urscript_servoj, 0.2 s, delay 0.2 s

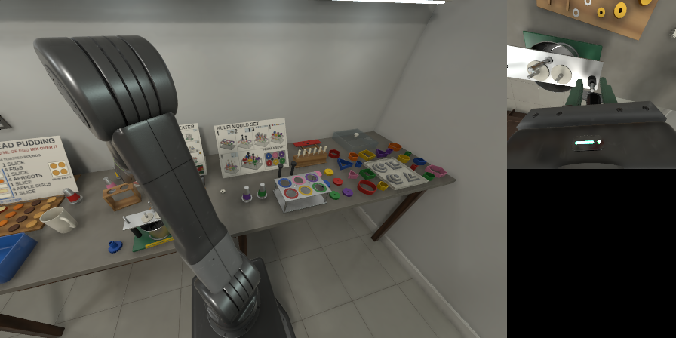R joints -36 24 105 0 51 15, 406 169 140, 0 0 -100, 34 -94 -1, 32. Torso joints 474. Base. Camera -87 -22 685, 74 -20 -65, -27 -96 0
servoj([-0.6202, 0.4187, 1.8263, 0.0086, 0.8968, 0.2687])
rq_move(181)
set_torso([0.474])
set_base([0.000, 0.000, 0.0000])

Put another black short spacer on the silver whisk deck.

servoj([-0.6354, 0.5294, 1.5762, 0.0069, 1.0346, 0.4424])
set_base([0.000, 0.000, -0.0001])
